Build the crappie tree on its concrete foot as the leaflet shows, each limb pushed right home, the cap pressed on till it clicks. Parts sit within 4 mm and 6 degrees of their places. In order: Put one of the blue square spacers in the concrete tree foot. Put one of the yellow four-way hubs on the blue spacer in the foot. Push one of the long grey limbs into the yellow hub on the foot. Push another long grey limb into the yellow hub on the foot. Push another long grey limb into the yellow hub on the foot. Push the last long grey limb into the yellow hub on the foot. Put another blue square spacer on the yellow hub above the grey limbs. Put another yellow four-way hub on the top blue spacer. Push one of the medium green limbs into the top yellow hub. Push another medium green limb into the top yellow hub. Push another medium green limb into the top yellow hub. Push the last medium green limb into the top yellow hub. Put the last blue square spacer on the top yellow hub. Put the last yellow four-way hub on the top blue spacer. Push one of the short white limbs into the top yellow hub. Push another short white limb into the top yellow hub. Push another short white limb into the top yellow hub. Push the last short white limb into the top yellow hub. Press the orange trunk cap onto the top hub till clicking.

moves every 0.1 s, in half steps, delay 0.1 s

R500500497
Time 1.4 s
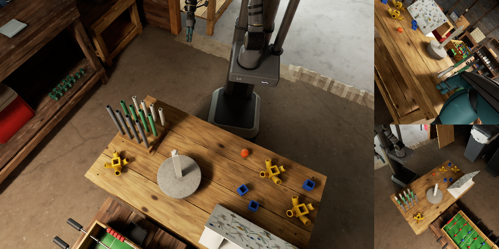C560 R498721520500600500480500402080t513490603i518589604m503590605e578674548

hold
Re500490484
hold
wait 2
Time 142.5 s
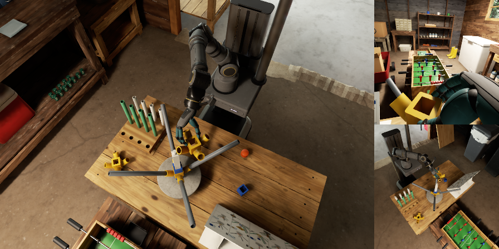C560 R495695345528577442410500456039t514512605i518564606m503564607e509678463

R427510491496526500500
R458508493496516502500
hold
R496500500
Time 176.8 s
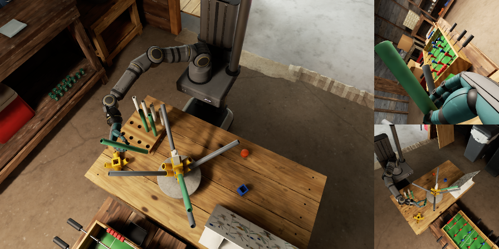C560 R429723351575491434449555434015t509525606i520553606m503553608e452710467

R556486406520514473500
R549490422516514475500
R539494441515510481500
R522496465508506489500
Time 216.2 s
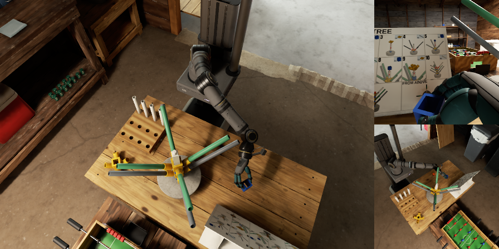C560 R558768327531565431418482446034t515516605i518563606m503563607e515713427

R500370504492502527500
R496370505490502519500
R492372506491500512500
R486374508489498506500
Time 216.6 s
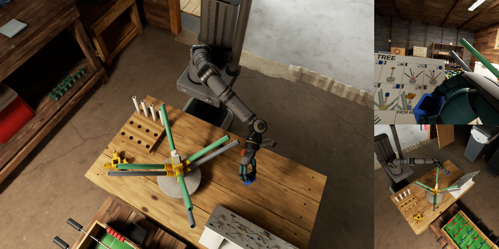C560 R558745327517567428421465449034t515516605i518563606m503563607e517703431

R475376509488498499500
R460380510489498492500
R445386511490498485500
R426398515493498479500e438444545
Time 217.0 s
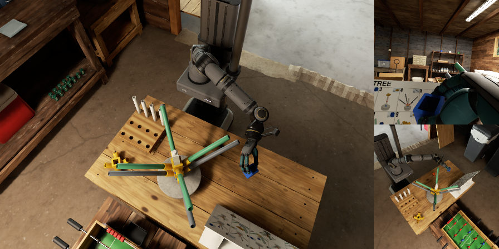C560 R555723329518562423422461451034t515516605i518563606m503563607e514693437

R409412517496500475500
R394430518499502473500
R386446520501506472500
R380462521502510474500
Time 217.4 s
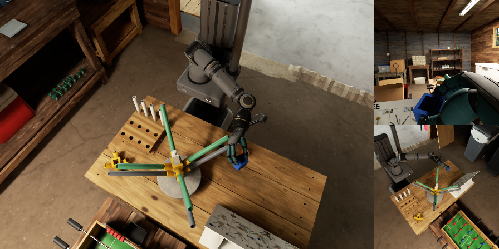C560 R542707331525557421418469452034t515516605i518563606m503563607e503683446

R375472522506512477500
R373482521507514480500
R373488521509514484500
R373496521511516487500
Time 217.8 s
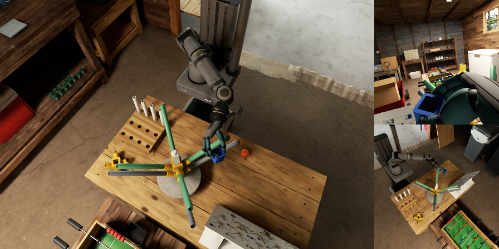C560 R518700336529554421411485457034t515516605i518563606m503563607e495677456

R373500521512516489500e467494531
R377504521513518491500e465500523
R385504519511516492500
R404506515511514494500
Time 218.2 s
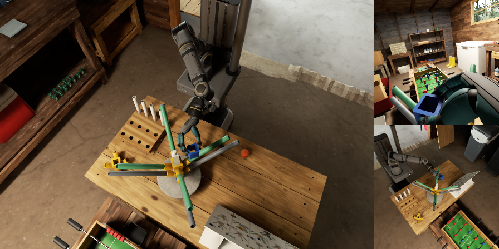C560 R496700340526557422406495465034t515516605i518563606m503563607e489675463

R425504513509512495500
R456502508
hold
hold
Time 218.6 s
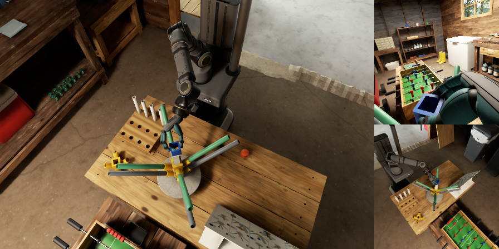C560 R482701342522560423404500472034t515516605i518563606m503563607e485676465

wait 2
R498500501
hold
R498504501
R498508501
R498516501
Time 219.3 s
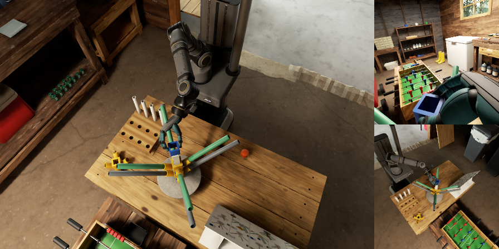C560 R481702342522561423404500473034t515516605i518563606m503563607e485676465

R498522501
R498526501
R500528500
R500528500
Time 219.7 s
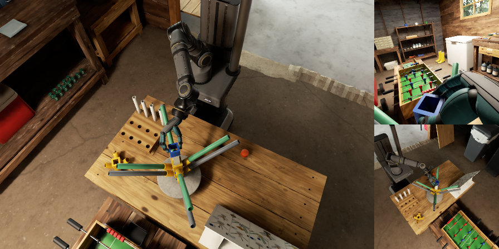C560 R481705342522560423404500473034t515516605i518563606m503563607e485676465

R500528500
R498532501
R498542501
R498558501
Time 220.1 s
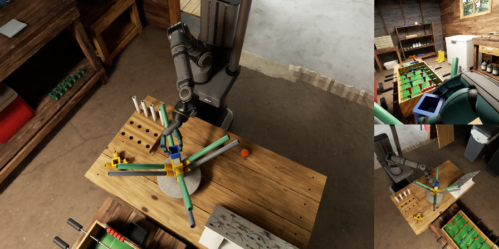C560 R481711342522561423404500473034t515516605i518563606m503563607e485676464

R498574501
R498578501
R498572501
R498556501
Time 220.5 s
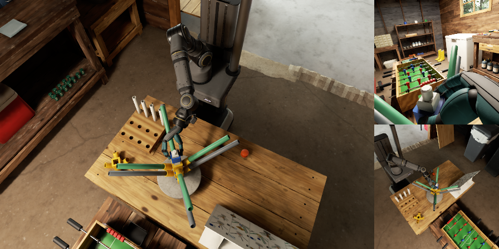C560 R481723342522560423404500473034t515516605i518563606m503563607e484677462

R500538500503500501500
R500518500
hold
R498502501
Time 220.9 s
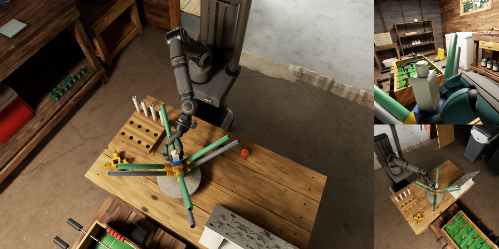C560 R481731342521561424404500473034t515516605i518563606m503563607e483679460

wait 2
Rt497487499i500509500m500507500
hold
Rt497487499i499509500m500508501
Rt498490498i500506499m500506499
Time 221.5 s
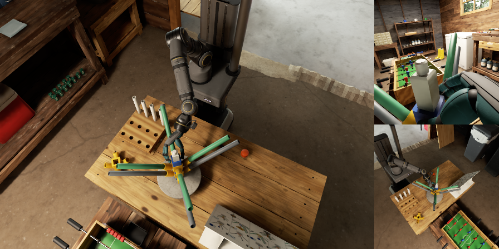C560 R481731342521561424404500473046t513509605i519569606m503567607e483679460

Rt499497499i500503499
Rt500501500i500501499
Rt500504501m500501499
hold
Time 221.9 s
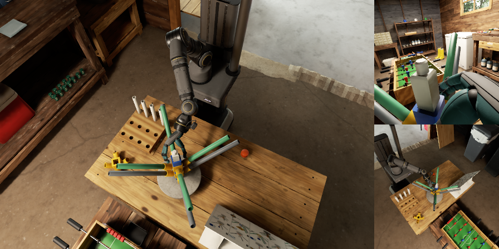C560 R481731342521561424404500473058t512502604i518574605m503573606e483679460

Rt500502500
hold
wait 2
R493484520
R486468537
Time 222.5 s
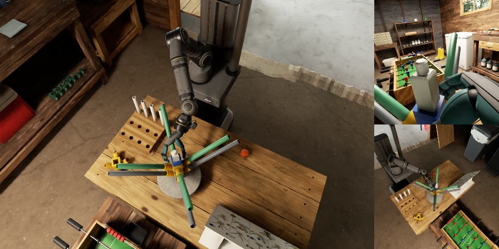C560 R481731342521561424404500473055t512505604i518574605m503573606e483679460

R476456549500504500500
R466454548504506498500
R440458537511512499500e505484538
R412462527517516498500
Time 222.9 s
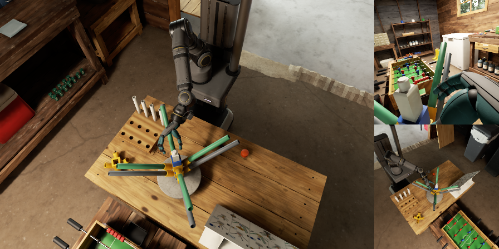C560 R476724350520562424403500475055t512505604i518574605m503573605e487674468

R390478523523516497500
R380494521524514494500
R378512522522510495500
R379526524521506498500
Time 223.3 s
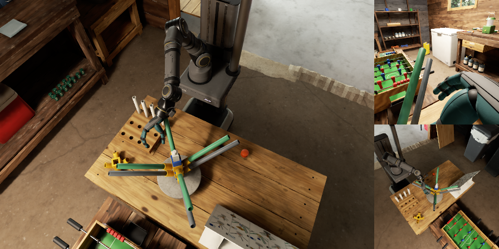C560 R457721355515571431401506485055t512505604i518574605m503573605e482675471

R382540525520504499500
R386550525520502499500
R391560522517498498500
R394568523516496500500
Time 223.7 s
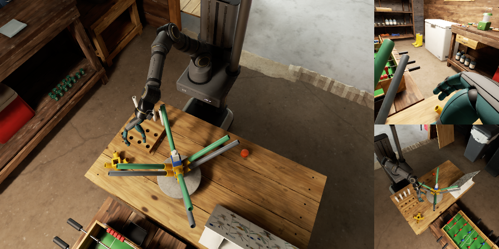C560 R439727359514578439401509488055t512505604i518574605m503573605e472681470

R399574523514496501500
R405580522513494502500
R411586520511494503500
R416590520510492506500
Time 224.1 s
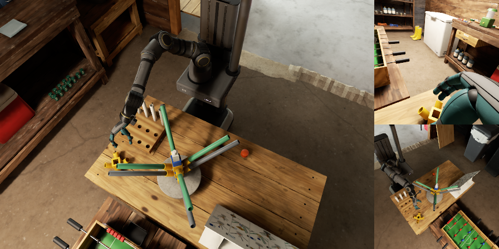C560 R418742364516584448402510485055t512505604i518574605m503573605e463690468

R420594520506492508500
R426598519505492509500
R433600518503492510500
R443598517504492512500
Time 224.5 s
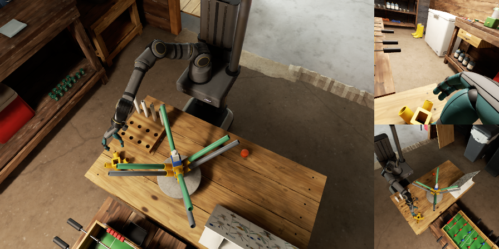C560 R404759368515587453402507480055t512505604i518574605m503573605e456701467

R457584512501494511500
R469566510500494509500
R482540505
hold
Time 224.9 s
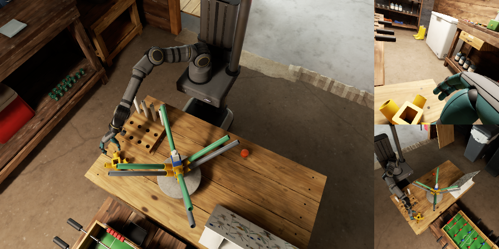C560 R397774370512588455403501476055t512505604i518574605m503573605e453710466

hold
hold
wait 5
R504518491
R507538480499500503500
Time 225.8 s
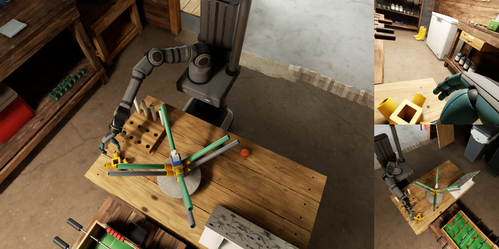C560 R396775370512588455403501476055t512505604i518574605m503573605e452711466

R508550473
R508548473
R507546476500502500500
R507542478
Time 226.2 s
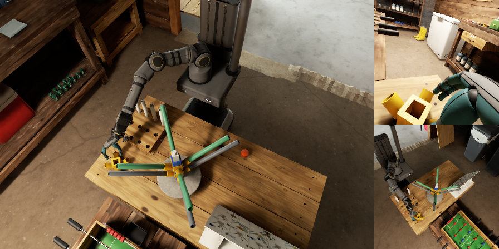C560 R397783366511588455403499476055t512505604i518574605m503573605e453716461

R503528485
hold
hold
hold
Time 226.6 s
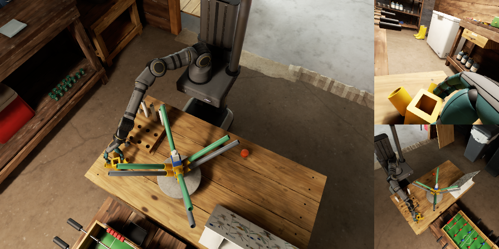C560 R398788363511588455403500476055t512505604i518574605m503573605e454721457

Rt501507500i500494500m500494500
Rt502512500i500491500m500492500
Ri500491500m500492500
Rt501507500i500492500m500492500
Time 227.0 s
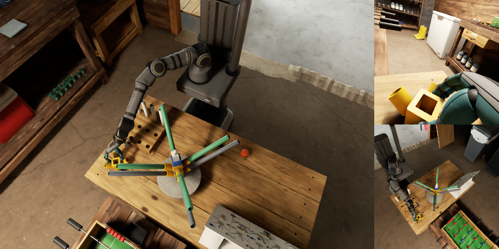C560 R398788363511588455403500477046t513510604i518569605m503569606e454720457

Rt501509500i499493500m500492499
Rt502513499i499492500m500492499
Rt502516499
Rt501517498
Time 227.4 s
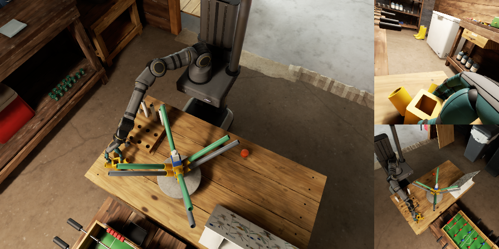C560 R398788363511588455403500477039t514512605i518565606m503564606e454720457

Rt501517498
Rt500517498
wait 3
R500484500
R500468500
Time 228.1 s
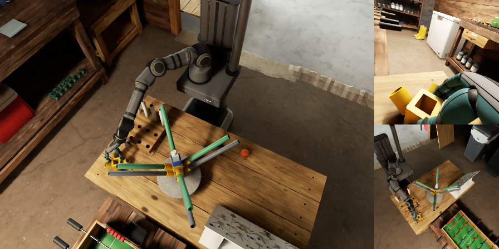C560 R398788363511588455403500476039t514513606i517565606m503565606e454720457

R500454500
R500456500
R498470501
hold
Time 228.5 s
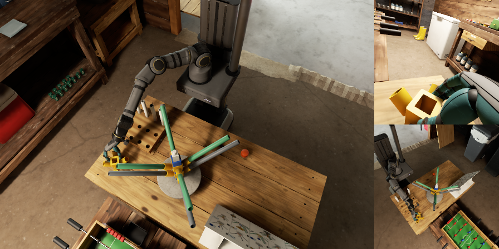C560 R398782363511588455403500477039t514514606i517566606m503565606e454717459

hold
R501496502
hold
hold
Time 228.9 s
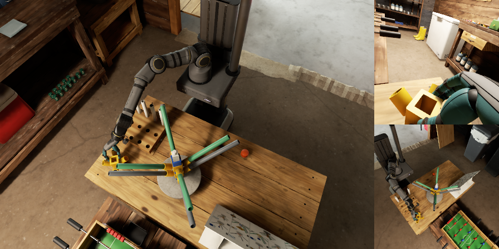C560 R398781363511588455403500477039t514514606i517566606m503565606e454716459

R513476500499500498500
R529454498
R546426498501500497500
R558410498501498497500
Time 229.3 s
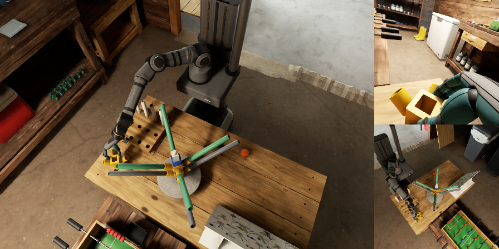C560 R400777363511588454403500477039t514514606i517566606m503565606e454713460

R565398499500498496500
R567394498500500496500
R569392497500500496500
R571392496
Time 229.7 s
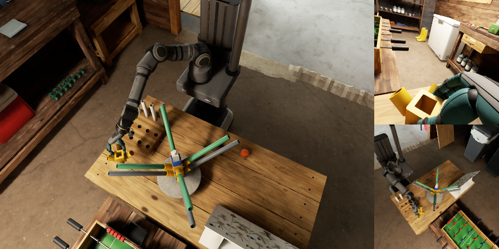C560 R411760363513588454403502476039t514514606i517566606m503565606e458701464

R571392496501498497500
R571392493501498497500
R573392493
R572392491499498498500
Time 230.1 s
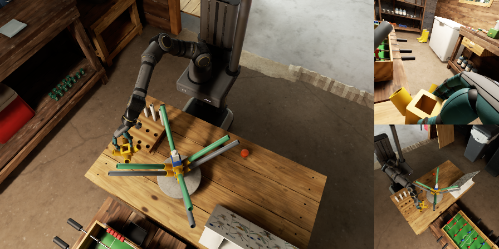C560 R424741362514588455403503476039t514514606i517566606m503565606e464690467

R574396490497498499500
R576398489497498499500
R580402484497498499500
R584404482498498501500
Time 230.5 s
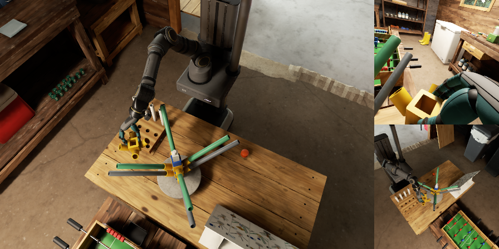C560 R437723360515587454403503475039t514514606i517566606m503565606e470684468

R588410478496498502500
R591416476496496502500
R597428469496496502500
R603440463497496504500
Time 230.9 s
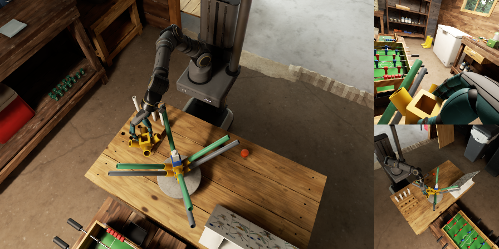C560 R451708357515587453404502474039t514514606i517566606m503565606e477680465

R605456459497498504500
R603470459497498504500
R587482463
R568492470498496501500
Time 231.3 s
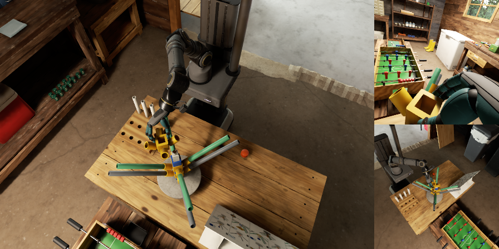C560 R469698350514586452404500472039t514514606i517566606m503565606e485681456

R540498481
hold
R502498499
hold
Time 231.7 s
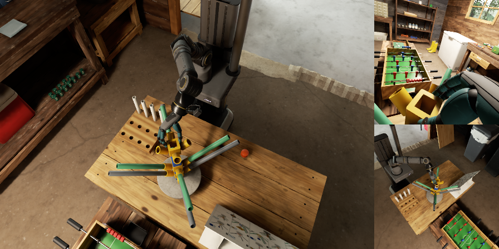C560 R481697344514586451405499470039t514514606i517566606m503565606e489682451

hold
hold
hold
R496498502
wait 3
R498502501500502500500
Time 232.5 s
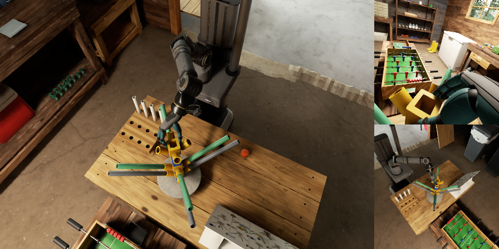C560 R480697344514586451405499470039t514514606i517566606m503565606e489682452

R500506500
R500514500
R498520501
R496524502
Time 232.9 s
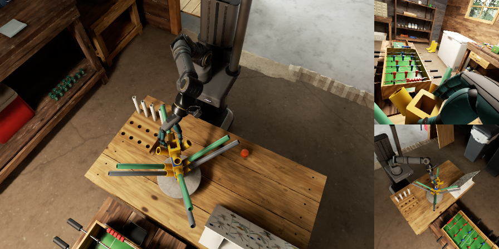C560 R481699344514586451404499471039t514514606i517566606m503565606e489682452

R496524502
R498524501
R500526500
R498528501
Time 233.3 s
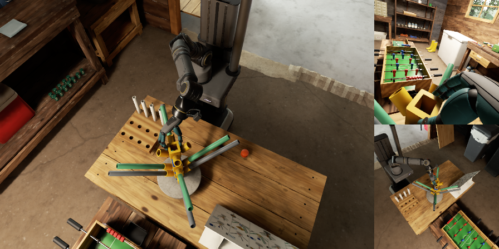C560 R480703344514586451404499471039t514514606i517566606m503565606e487682453

R498534501
R499542503
R499548503
R498544501
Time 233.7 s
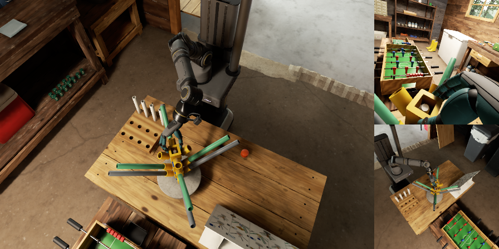C560 R481710344514586451404499471039t514514606i517566606m503565606e486682454

R498532501
R498518501
hold
hold
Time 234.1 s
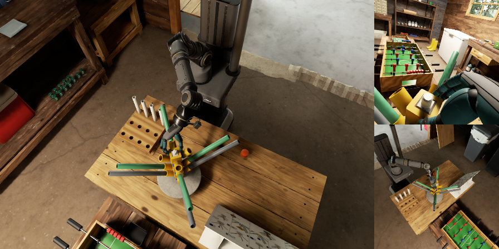C560 R480716344514586451404499471039t514514606i517566606m503565606e485682454

hold
Rt497487499i500510500m500508500
Rt496483498i500511500
Ri499511499m500509500
Ri500504499m500506500
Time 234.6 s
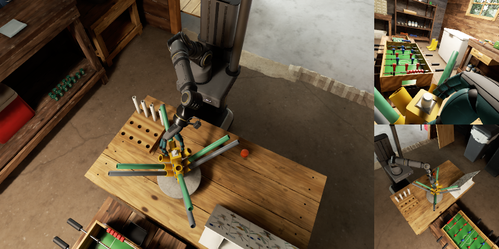C560 R480716344514586451404499471057t511503605i517574606m503571606e485682454

Rt499497499i500498500m500501500
Ri501496500m500498500
hold
hold
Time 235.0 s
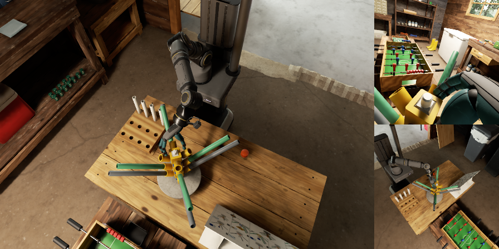C560 R480716344514586451404499471062t510499604i518573606m503573606e485682455

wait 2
R495478512
R491458525
R480446535498504501500i500501500m500500499
R470452541498506505500
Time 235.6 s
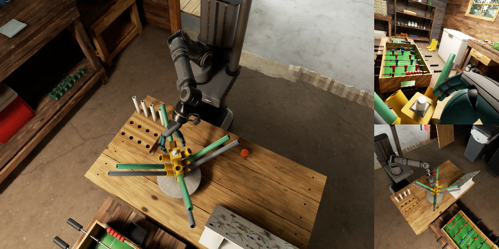C560 R480713346514586451404499471061t510499604i518572606m503573606e485680456

R443470546498516513500
R416488552495524521500
R397500558494530523500m501501500
R392504560494532526500
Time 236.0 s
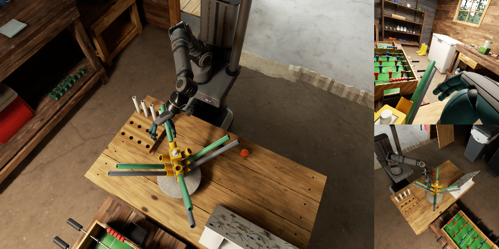C560 R468707355501585448402490482061t510499604i518573606m503572606e487676464

R391504563493532529500
R393504562493530529500
R394506564493530529500
R395506566492528527500
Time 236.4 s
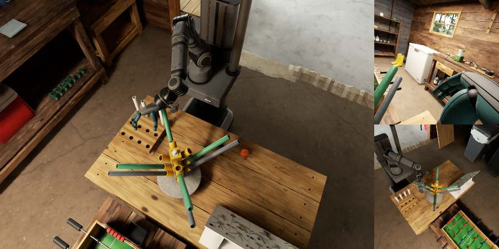C560 R448707367476581446404473501062t510499604i518573606m504573606e490671471

R394506568490528528500
R395506570491526530500
R398506573489524531500
R401506574489522531500
